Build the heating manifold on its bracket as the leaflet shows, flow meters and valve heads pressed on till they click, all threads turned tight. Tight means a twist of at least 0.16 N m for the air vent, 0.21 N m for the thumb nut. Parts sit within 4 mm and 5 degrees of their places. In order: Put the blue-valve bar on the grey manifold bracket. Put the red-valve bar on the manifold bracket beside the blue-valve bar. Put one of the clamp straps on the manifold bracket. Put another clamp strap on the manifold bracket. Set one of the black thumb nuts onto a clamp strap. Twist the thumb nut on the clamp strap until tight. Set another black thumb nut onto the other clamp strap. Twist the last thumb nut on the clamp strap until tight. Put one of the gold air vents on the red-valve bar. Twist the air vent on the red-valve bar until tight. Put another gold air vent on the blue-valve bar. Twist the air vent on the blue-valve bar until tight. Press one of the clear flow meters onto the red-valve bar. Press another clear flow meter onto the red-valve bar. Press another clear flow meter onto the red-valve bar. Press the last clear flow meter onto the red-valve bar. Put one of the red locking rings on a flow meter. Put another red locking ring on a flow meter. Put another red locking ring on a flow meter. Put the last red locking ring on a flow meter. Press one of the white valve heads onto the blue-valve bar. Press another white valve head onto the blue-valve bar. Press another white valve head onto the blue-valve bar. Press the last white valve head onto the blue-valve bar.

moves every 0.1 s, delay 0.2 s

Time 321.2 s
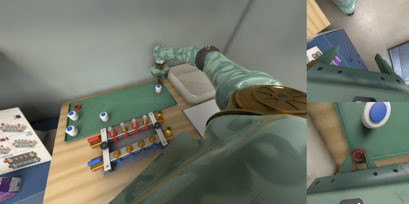C550 R511624404500600500407500464037e553551348 L387575184500600500468500405110e420531121 E458550

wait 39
R500499500500500500513
hold
hold
hold
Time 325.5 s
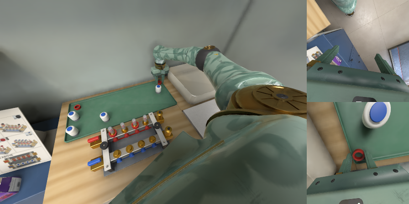C550 R511624404500600500407500464043e553551349 L387575184500600500468500405110e420531121 E458550

R500496500e500494501
R500487500
R500480500
R500479499
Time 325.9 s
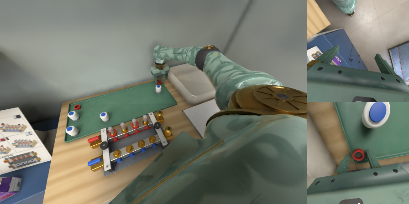C550 R510623404500600500407500464050e553550349 L387575184500600500468500405110e420531121 E458550

R500484499
R500491500
hold
hold
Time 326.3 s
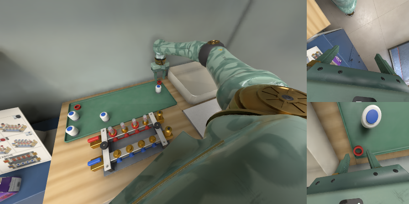C550 R510615404500600500407500464050e555546349 L387574184500600500468500405110e420531121 E458550

hold
R500509499
R499518499
R499521500
